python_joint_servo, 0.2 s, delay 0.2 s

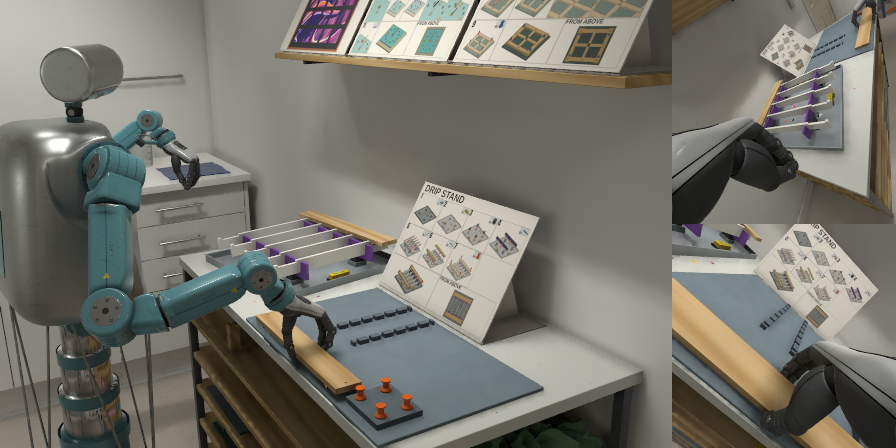R joints -22 31 41 115 49 -69 -9, 318 -516 29, 1 0 -100, 99 -15 1, 50, tips 15 14 124, 21 78 125, 4 79 125. L joints 34 55 -5 115 79 -90 -13, 442 313 213, 0 0 -100, -71 70 0, 0, tips 15 -44 123, 23 -49 125, 5 -49 124. Torso joints 356. Base. Camera -396 -1627 687, 56 78 -28, 81 -59 -2
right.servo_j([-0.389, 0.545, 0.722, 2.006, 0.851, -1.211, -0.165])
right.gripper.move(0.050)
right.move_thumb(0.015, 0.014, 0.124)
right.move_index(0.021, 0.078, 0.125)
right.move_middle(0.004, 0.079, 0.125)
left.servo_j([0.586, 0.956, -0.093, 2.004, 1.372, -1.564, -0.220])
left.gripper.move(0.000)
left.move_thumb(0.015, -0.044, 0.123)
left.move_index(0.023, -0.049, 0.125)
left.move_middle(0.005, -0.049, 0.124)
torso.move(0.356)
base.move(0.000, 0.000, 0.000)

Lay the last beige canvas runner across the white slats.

right.servo_j([-0.253, 0.669, 0.638, 2.190, 0.812, -1.433, 0.101])
right.gripper.move(0.035)
right.move_thumb(0.016, 0.035, 0.121)
right.move_index(0.020, 0.065, 0.123)
right.move_middle(0.004, 0.071, 0.124)
left.servo_j([0.586, 0.956, -0.093, 2.003, 1.372, -1.563, -0.220])
left.move_thumb(0.017, -0.059, 0.116)
left.move_index(0.020, -0.037, 0.119)
left.move_middle(0.004, -0.045, 0.122)
